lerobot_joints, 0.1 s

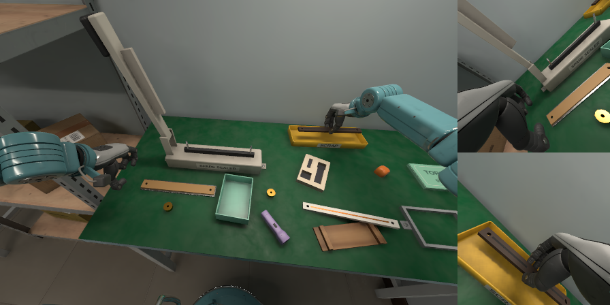R joints 82 37 -75 46 70 -47 11, 705 -371 61, 0 0 -100, 100 0 0, 18, tips 15 29 124, 21 61 125, 4 62 125. L joints 112 81 -118 139 45 -60 68, 418 295 108, 0 0 -100, -100 5 0, 27, tips 17 -18 107, 17 -75 108, 7 -44 74. Torso joints 280. Base. Camera 157 4 512, 66 3 -75, 5 -100 0
{"right_j1.pos": 81.6, "right_j2.pos": 36.8, "right_j3.pos": -74.6, "right_j4.pos": 46.3, "right_j5.pos": 70.1, "right_j6.pos": -47.5, "right_j7.pos": 11.2, "right_grip.pos": 18, "right_thumb_x.pos": 15.2, "right_thumb_y.pos": 29.1, "right_thumb_z.pos": 124.0, "right_index_x.pos": 21.4, "right_index_y.pos": 61.1, "right_index_z.pos": 125.3, "right_middle_x.pos": 3.7, "right_middle_y.pos": 62.0, "right_middle_z.pos": 124.9, "left_j1.pos": 112.1, "left_j2.pos": 80.6, "left_j3.pos": -118.1, "left_j4.pos": 138.8, "left_j5.pos": 45.5, "left_j6.pos": -60.4, "left_j7.pos": 68.3, "left_grip.pos": 28, "left_thumb_x.pos": 16.5, "left_thumb_y.pos": -17.9, "left_thumb_z.pos": 107.0, "left_index_x.pos": 16.7, "left_index_y.pos": -75.3, "left_index_z.pos": 107.7, "left_middle_x.pos": 6.5, "left_middle_y.pos": -43.8, "left_middle_z.pos": 74.2, "t1.pos": 279.8, "forward.pos": 0.0, "left.pos": 0.0, "turn_left.pos": 0.0}

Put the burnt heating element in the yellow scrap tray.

{"right_j1.pos": 81.1, "right_j2.pos": 36.4, "right_j3.pos": -74.6, "right_j4.pos": 45.7, "right_j5.pos": 70.1, "right_j6.pos": -46.9, "right_j7.pos": 10.9, "right_grip.pos": 3, "right_thumb_x.pos": 16.3, "right_thumb_y.pos": 40.4, "right_thumb_z.pos": 121.2, "right_index_x.pos": 20.4, "right_index_y.pos": 53.0, "right_index_z.pos": 122.9, "right_middle_x.pos": 4.1, "right_middle_y.pos": 58.0, "right_middle_z.pos": 123.2, "left_j1.pos": 112.1, "left_j2.pos": 80.6, "left_j3.pos": -118.1, "left_j4.pos": 138.8, "left_j5.pos": 45.5, "left_j6.pos": -60.4, "left_j7.pos": 68.3, "left_grip.pos": 28, "left_thumb_x.pos": 16.5, "left_thumb_y.pos": -18.4, "left_thumb_z.pos": 107.0, "left_index_x.pos": 16.9, "left_index_y.pos": -74.9, "left_index_z.pos": 108.0, "left_middle_x.pos": 6.6, "left_middle_y.pos": -43.3, "left_middle_z.pos": 73.4, "t1.pos": 279.8, "forward.pos": 0.0, "left.pos": 0.0, "turn_left.pos": 0.0}
